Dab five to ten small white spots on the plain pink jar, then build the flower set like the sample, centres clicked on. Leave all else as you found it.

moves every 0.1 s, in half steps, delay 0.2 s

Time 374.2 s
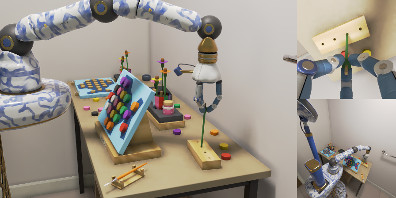C517 R549588516500600500567500575008t500489646i510506646m489506646e470511532

hold
R500482500
R500464500
R500460500
R500466500
R500480500
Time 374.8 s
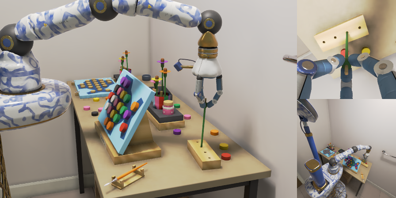C517 R549583516500600500567500575008t500489646i510506647m489506646e470510532

R500492500
hold
hold
R488486516500504500500
R474470534500510500500
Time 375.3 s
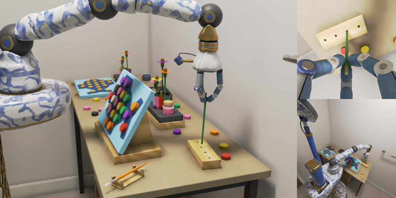C517 R549580516500600500567500575008t500489646i510506647m489506646e469509532

R461452554500514500500
R454444565500516500500
R451440569500516500500
R451440571500518500500
R451438571500518502500
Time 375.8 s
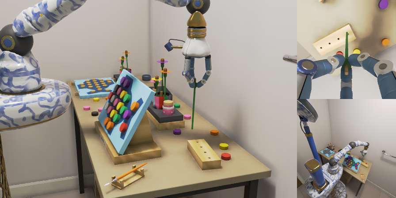C517 R540569529501600499574500567008t500489646i510506647m489506646e462492538

R451438571500518502500
R451440571500518500500
R451440571500516500500
R451440569500516502500
R451440569500518502500
